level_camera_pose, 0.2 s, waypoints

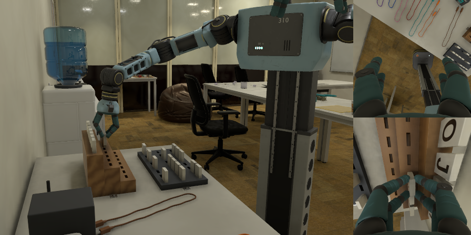R -279 312 1177, -16 99 -6, -93 -17 -32, 6, tips 19 -11 130, 19 11 130, -19 11 130, -19 -11 130. L 279 -93 698, 0 100 0, -77 0 64, 112, tips 19 66 131, 19 -66 131, -19 -66 131, -19 66 131. Base. Camera 468, 0 20 98, 100 -1 0
R430578544484599494407483468006t500500500i500500500m500500500r500500500 L570477425500600500423500564112t500500500i500500500m500500500r500500500 B500500500

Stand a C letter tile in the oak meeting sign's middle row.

R430578545484599494407483468000t500513494i500479489m500480490r500520490
